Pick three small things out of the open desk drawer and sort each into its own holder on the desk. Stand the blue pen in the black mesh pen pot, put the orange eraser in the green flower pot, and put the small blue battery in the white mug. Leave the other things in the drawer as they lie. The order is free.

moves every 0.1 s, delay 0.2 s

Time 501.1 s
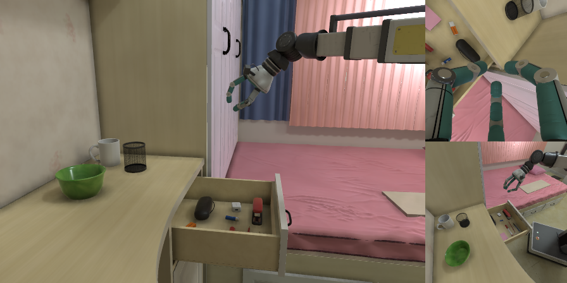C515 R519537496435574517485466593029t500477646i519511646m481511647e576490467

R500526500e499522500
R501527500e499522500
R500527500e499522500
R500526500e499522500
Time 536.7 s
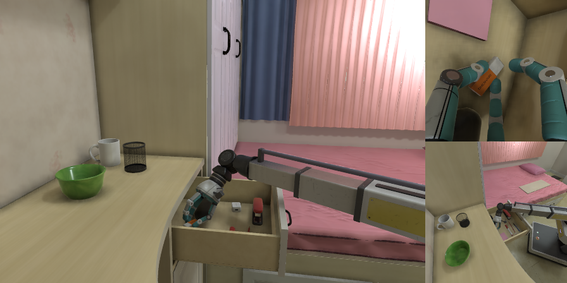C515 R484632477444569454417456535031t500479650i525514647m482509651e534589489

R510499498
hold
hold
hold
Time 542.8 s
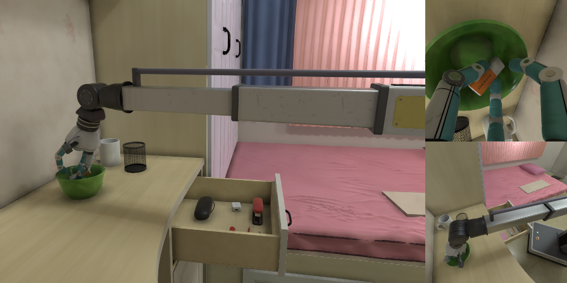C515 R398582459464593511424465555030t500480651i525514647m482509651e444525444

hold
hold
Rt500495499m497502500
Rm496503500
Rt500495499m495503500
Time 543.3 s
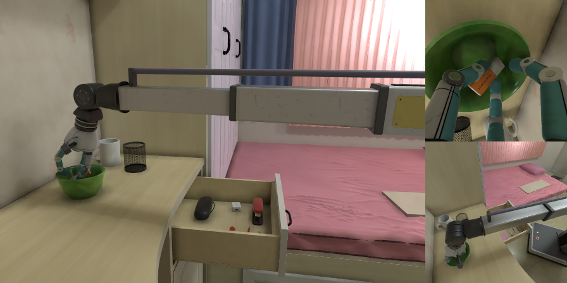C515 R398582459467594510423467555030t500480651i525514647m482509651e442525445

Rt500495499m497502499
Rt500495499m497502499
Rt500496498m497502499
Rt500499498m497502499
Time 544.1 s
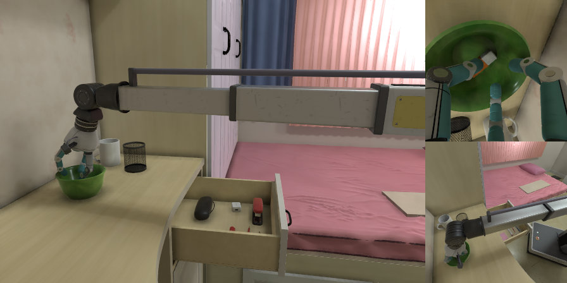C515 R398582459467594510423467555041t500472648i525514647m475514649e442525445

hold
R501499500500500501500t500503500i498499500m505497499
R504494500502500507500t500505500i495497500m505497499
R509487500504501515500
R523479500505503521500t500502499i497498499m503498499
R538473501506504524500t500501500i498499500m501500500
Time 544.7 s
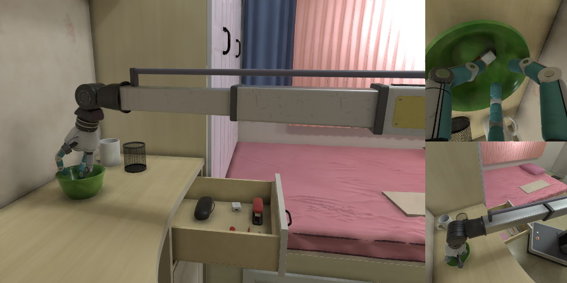C515 R398582459464592511425464555034t500476647i523513647m479512647e444525444

R550469502506504524500
R557470502505504522500
R561478502503504515500
R563489502501505508500
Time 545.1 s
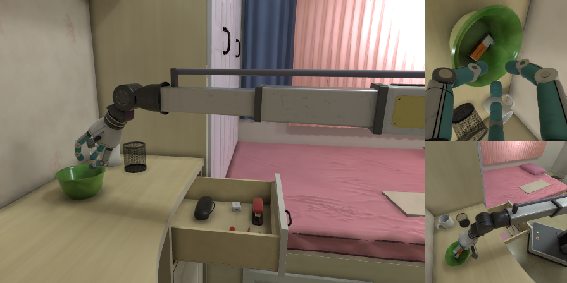C515 R412571459437575521443438554029t500478647i520512647m481511647e474525439

R563501503497505501500
R562510503494505495500
R559520503491505489500
R557527503488505484500
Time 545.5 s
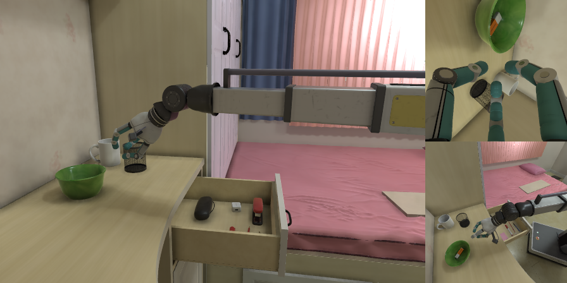C515 R438565460429566526456430557028t500478647i519511647m481511647e505525436

R555530504485505480500
R556530504483505478500
R557527504480505476500
R559522505479505474500
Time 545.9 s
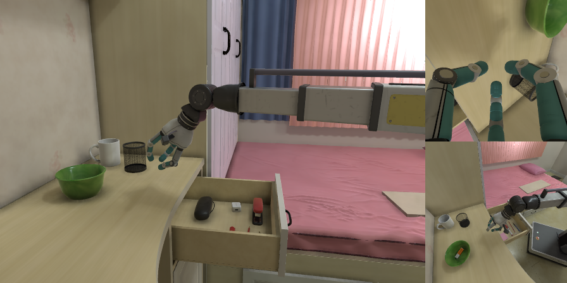C515 R463575461446582518448451570028t500478647i519511647m481511647e519525440

R560514505478505474500
R562506505478505475500
R563498505479504477500
R563492505480504479500
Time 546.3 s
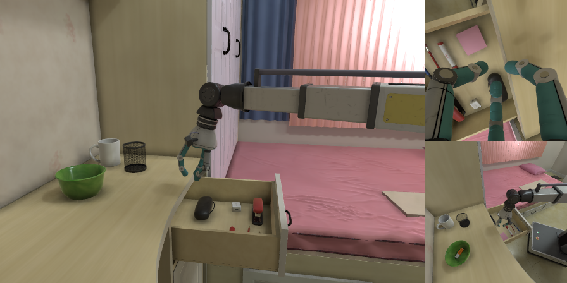C515 R489585462479598494444493583028t500478647i519511647m481511647e524525454

R563490505483505483500
R562489505486506486500
R556491503490506490500
R547494503494505494500
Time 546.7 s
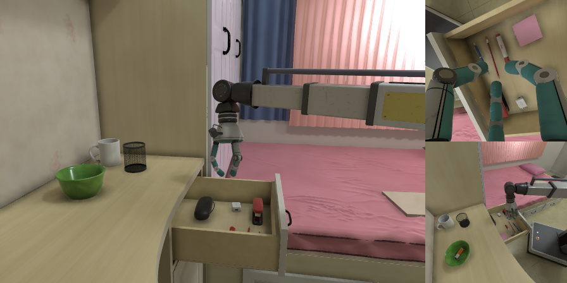C515 R517583463505594467454532583028t500478647i519511647m481511647e533525469

R535497502497504497500
R524498502498503498500
R511500501
hold
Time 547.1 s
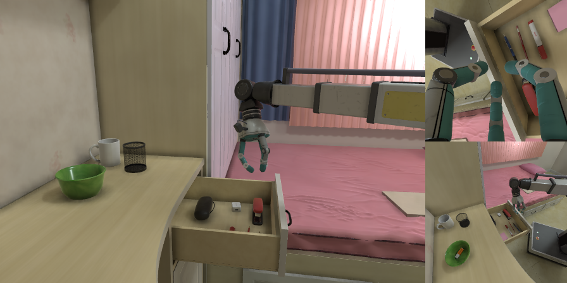C515 R538580464511589456464544582028t500478647i519511647m481511647e549525475

R500500500
hold
hold
R500500500501499500500
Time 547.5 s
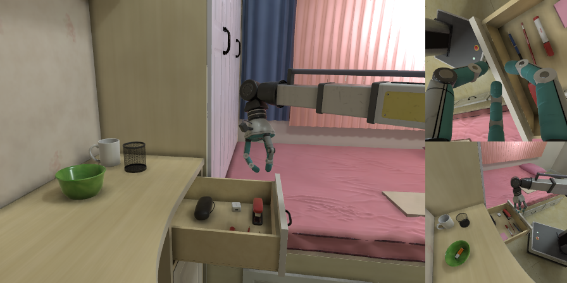C515 R540580464512589455465546582028t500478647i519511647m481511647e551525475

R499500501
R499500501500499500500t500499500
hold
hold
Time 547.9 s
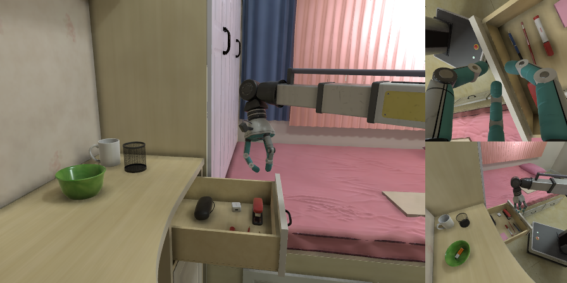C515 R540579465512589456465545582028t500478647i519511647m481511647e551525475

hold
R500503500
R500507500e500508500
R500513500e501513500
R500518500e501518500
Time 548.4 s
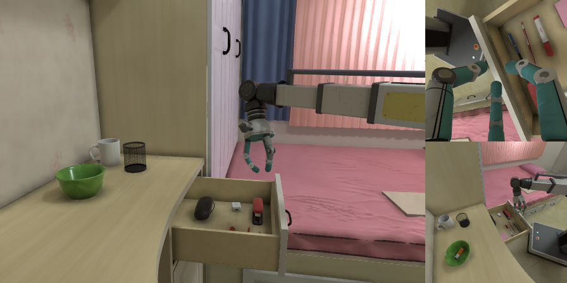C515 R540580465512589456464545582029t500477647i519511647m481511647e551525475

R500524500e501521498
R500528500e502523497
R500529500e502523497
R500528500e501522498
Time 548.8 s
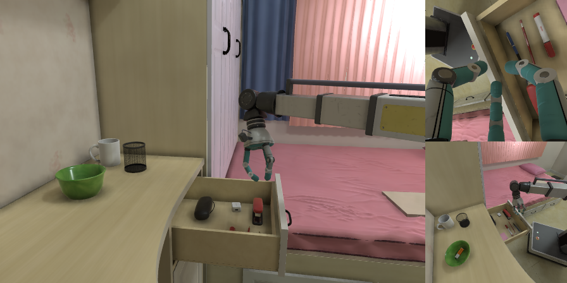C515 R540588465512589456464545582029t500477647i519511647m481511647e551532475

R500528500e501522498
R500528500e501522499
R500527500e501522500
R500526500e500522500
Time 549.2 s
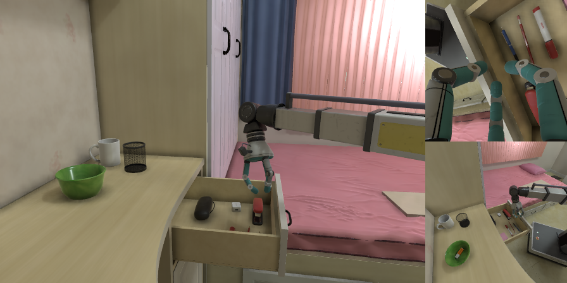C515 R540599465512590458464544582029t500477647i519511647m481511647e551542474

R500528500e501522499
R500528500e501522499
R500528500e501522499
R500527500e500522500
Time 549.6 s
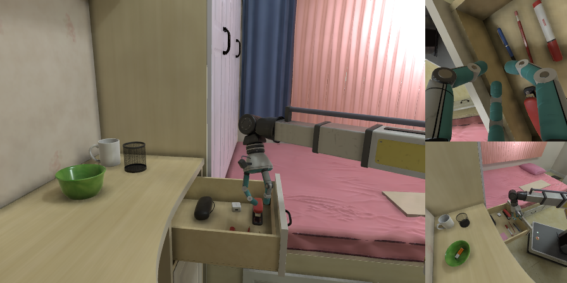C515 R540609465512590458464544582029t500477647i519511647m481511647e551552474

R500527500e500522500
R500527500e501522499
R500527500e501522500
R500527500e501522499
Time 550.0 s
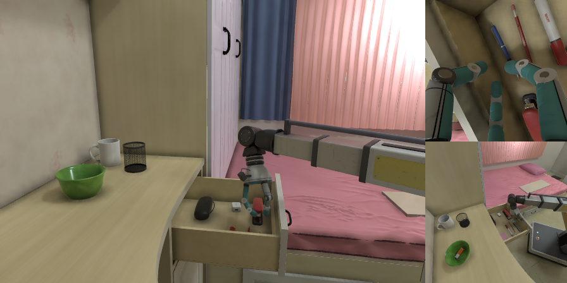C515 R540619465512590457464544582029t500477647i519511647m481511647e551562474

R500526500e500522500
R500522500e500522502
R500516500e500518503
R500509501e500509501
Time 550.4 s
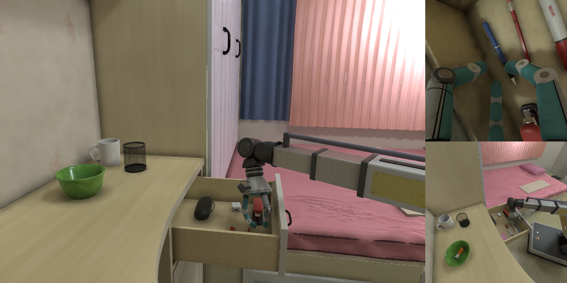C515 R540629464512589457464544582029t500477647i519511647m481511647e551572474

R501502500
hold
hold
hold
hold
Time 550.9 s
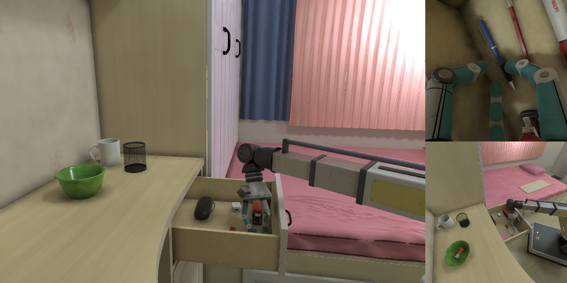C515 R540632465512589456464545582029t500477647i519511647m481511647e551577475

hold
R500501500
R500502500
R500503500
R500503500
R500504500
R500504500
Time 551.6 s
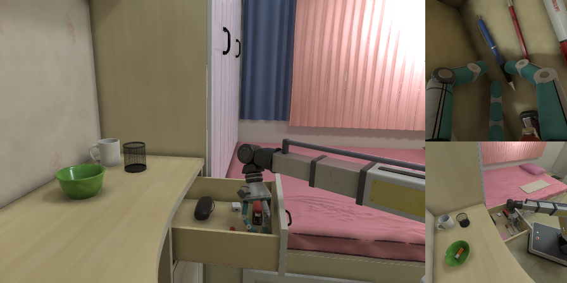C515 R540633465512589456464545582029t500477647i519511647m481511647e551578475

R500505500
R500505500
R500505500
R500504500
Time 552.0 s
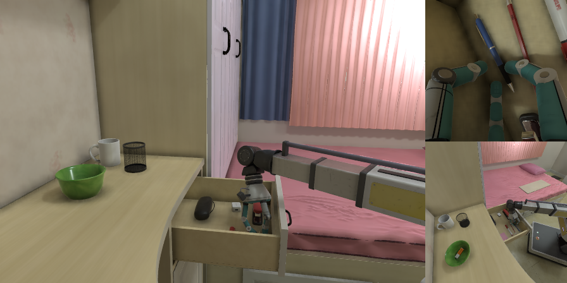C515 R540634465512589456464545582029t500477647i519511647m481511647e551580475

R500504500
R500503500
R500502500
R500502500
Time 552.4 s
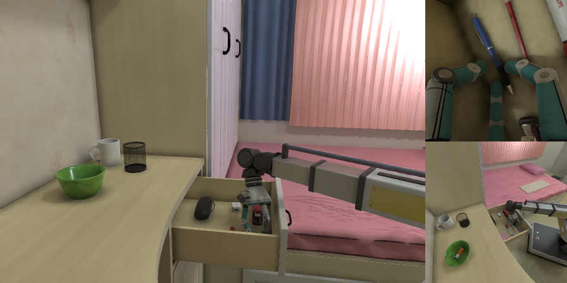C515 R540636464512589456464545582029t500477647i519511647m481511647e551582475

hold
hold
hold
Ri496498501m503498501
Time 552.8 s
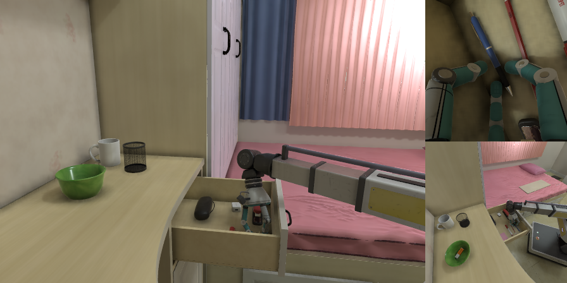C515 R540637464512589456464545582029t500477647i519511647m481511647e551582475

hold
Ri495497500m504497500
Ri496498499m504497499
Rm503498499
Ri499499499
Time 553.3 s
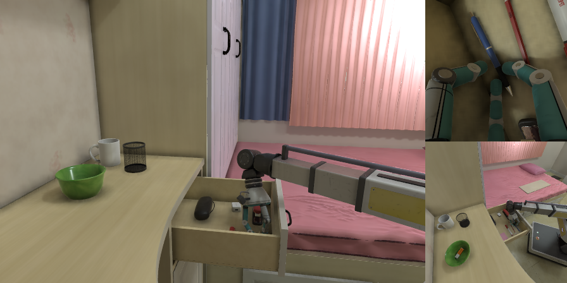C515 R540637464512589456464545582023t500477647i515509648m484509647e551582475

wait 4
R500501500
R500502500
R500503500
R500503500
R500503500
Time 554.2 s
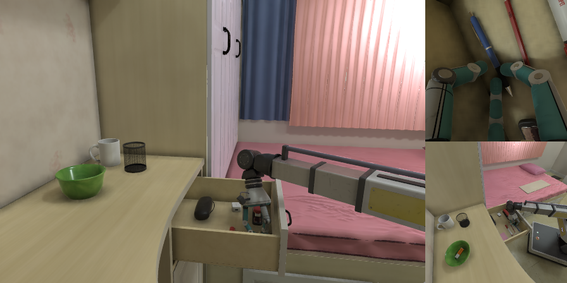C515 R540638464512589456464545582020t500478647i513508646m486508647e551583475

R500499500m500501501
Rm499503502
Ri500501501m498505502
Rm499502501
